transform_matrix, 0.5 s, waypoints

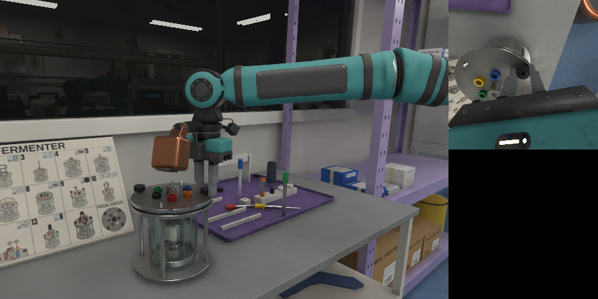R 569 453 992, 0 0 -100, -95 -32 0, 24. Base. Camera 18 842 1212, 77 -61 -19, -62 -78 2
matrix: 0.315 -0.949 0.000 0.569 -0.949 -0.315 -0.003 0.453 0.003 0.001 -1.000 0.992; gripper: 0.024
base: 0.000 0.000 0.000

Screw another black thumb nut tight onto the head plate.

matrix: -0.811 -0.585 0.003 0.570 -0.585 0.811 0.003 0.453 -0.004 0.000 -1.000 0.991; gripper: 0.000
